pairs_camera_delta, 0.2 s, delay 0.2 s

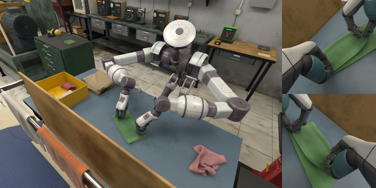R -134 163 1090, -5 79 61, -44 53 -73, 1, tips 24 49 152, 31 71 155, 5 70 154. L 8 248 991, -5 79 62, 89 -24 39, 0, tips 22 -55 150, 29 -67 154, 5 -66 154. Base. Camera 825, 5 -79 -61

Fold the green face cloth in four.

R: position x=+3 y=-1 z=+6 rotation rx=+2.1 ry=+0.5 rz=-0.5 grip=-1 thumb thumb_x=-2 thumb_y=-3 thumb_z=+0 index index_x=-1 index_y=+2 index_z=-1 middle middle_x=+0 middle_y=+3 middle_z=+0 | L: position x=+6 y=-1 z=+1 rotation rx=+3.3 ry=+4.1 rz=-5.0 thumb thumb_x=+0 thumb_y=+8 thumb_z=+2 index index_x=+0 index_y=-3 index_z=+0 middle middle_x=+1 middle_y=-5 middle_z=+0 | base forward=+0 left=+0 turn_left=+0.0
